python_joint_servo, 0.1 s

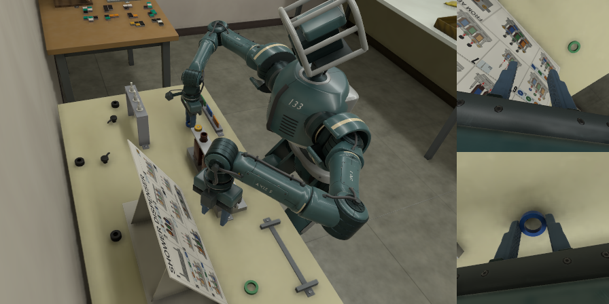R joints 83 78 -95 131 -99 83 53, 327 -301 25, 0 0 -100, 1 -100 0, 39. L joints 107 53 -86 93 101 -107 -107, 471 292 230, 0 0 -100, -53 85 0, 47. Torso joints 292. Base. Camera 724 798 995, -34 -64 -69, -92 39 9
right.servo_j([1.454, 1.359, -1.651, 2.283, -1.721, 1.440, 0.924])
right.gripper.move(0.039)
left.servo_j([1.873, 0.930, -1.509, 1.615, 1.768, -1.862, -1.868])
left.gripper.move(0.047)
torso.move(0.292)
base.move(0.000, 0.000, 0.000)

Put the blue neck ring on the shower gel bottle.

right.servo_j([1.517, 1.354, -1.584, 2.302, -1.626, 1.530, 0.935])
right.gripper.move(0.033)
